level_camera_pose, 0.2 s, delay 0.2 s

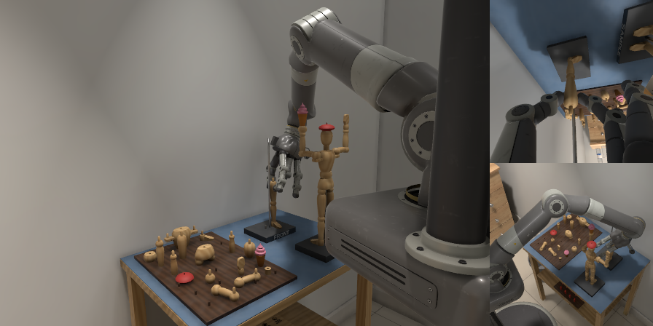R 93 283 1097, -37 91 -19, 39 -4 -92, 20, tips 0 -24 175, 30 98 176, 0 19 178, -30 94 176. Camera 454, -1 19 98, 100 3 0
R523571524463591481539496408020t500500500i500500500m500500500r500500500

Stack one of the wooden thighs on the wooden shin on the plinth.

R523571524463591481539496408025t500497500m500503500
